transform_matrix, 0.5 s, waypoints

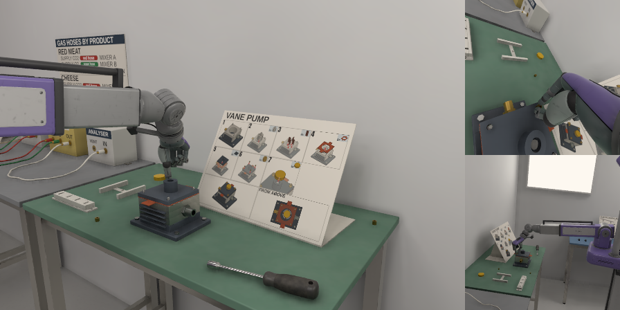R 721 162 930, -2 -1 -100, 64 77 -2, 0, tips 15 38 122, 16 58 121, 7 33 70, -8 29 64, -17 31 56. Base. Camera 190 -653 1235, 66 70 -25, 73 -69 -1
matrix: -0.766 0.643 -0.021 0.721 0.643 0.766 -0.006 0.162 0.012 -0.019 -1.000 0.930; gripper: 0.000; thumb: 0.015 0.038 0.122; index: 0.016 0.058 0.121; middle: 0.007 0.033 0.070; ring: -0.008 0.029 0.064; little: -0.017 0.031 0.056
base: 0.000 0.000 0.000

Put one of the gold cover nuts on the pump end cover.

matrix: 0.259 0.966 -0.003 0.721 0.966 -0.259 0.000 0.163 -0.001 -0.003 -1.000 0.929; thumb: 0.016 0.048 0.119; index: 0.018 0.051 0.120; ring: -0.008 0.029 0.062; little: -0.017 0.031 0.057
